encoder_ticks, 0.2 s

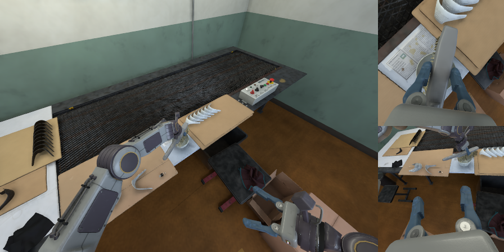R joints 146 66 48 128 20 -31 98, 343 -108 324, 18 84 -52, 98 -19 3, 72. L joints 105 11 22 49 19 -23 155, 630 249 113, 52 -1 -86, -2 -100 0, 35. Torso joints 416. Base. Camera 231 29 715, 59 25 -77, 38 -92 0
3713,2799,2598,3508,2280,1701,3163,72,3239,2170,2298,2608,2267,1791,3811,35,416,0,0,2048

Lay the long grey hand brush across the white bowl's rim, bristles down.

3713,2799,2598,3508,2280,1701,3163,72,3237,2169,2298,2603,2266,1789,3811,72,416,0,0,2048
